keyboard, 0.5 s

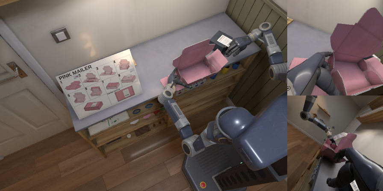R 530 1053 857, -46 87 -19, -80 -50 -32, 62, tips 15 8 124, 24 86 126, 6 86 125, -10 40 66, -21 39 60. L 207 1092 711, 82 44 36, 43 -6 -90, 96, tips 10 27 116, 25 -128 112, 5 -40 64, -9 -38 59, -20 -38 55. Base. Camera 1961, -4 88 47, 100 4 0

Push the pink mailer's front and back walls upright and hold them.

L> x7 thumb 6 1 0 index 1 2 1 little 3 1 -3
